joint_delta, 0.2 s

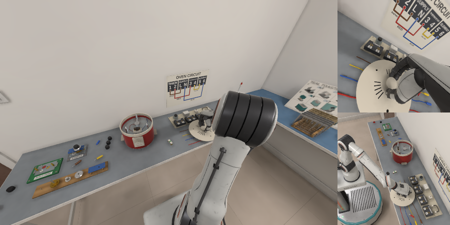R joints 51 12 113 36 39 -85, 491 -366 59, 0 1 -100, 98 -18 0, 39, tips 21 33 177, 34 93 178, 9 94 178, -15 61 80, -31 59 72. Torso joints 384. Camera 21 122 682, 73 -30 -61, -38 -92 0

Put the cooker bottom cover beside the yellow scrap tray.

R499499500496501504499t500499500i500501500r500500499l501500500
